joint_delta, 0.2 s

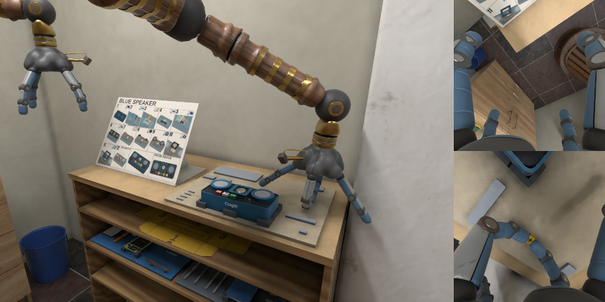R joints -8 91 119 88 91 66 112, 649 -534 14, 3 10 -99, 97 -23 1, 9, tips 0 -14 164, 146 0 158, 0 15 164, -146 0 158. L joints 61 99 -91 116 -83 85 -35, 610 296 262, 0 0 -100, 0 -100 0, 195, tips 0 110 179, 110 0 179, 0 -110 179, -110 0 179. Torso joints 412. Camera -52 -509 373, 91 29 -29, 30 -95 1

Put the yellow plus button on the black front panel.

R500500500500500500500491t500503499i500500500m500496499r500500500
